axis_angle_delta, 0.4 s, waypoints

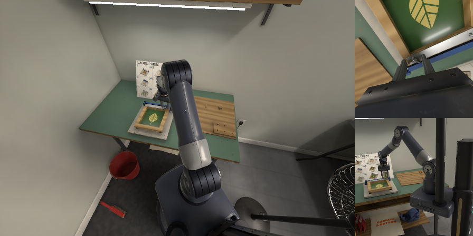R 612 -73 75, 0 0 -100, 74 67 0, 40. Base. Camera 9 120 729, 56 -27 -79, -44 -90 0

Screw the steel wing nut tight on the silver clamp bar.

position: 0.0 0.0 0.0; rotation: -0.01 -0.01 1.00 29.4; gripper: 0.0
base: 0.0 0.0 0.0
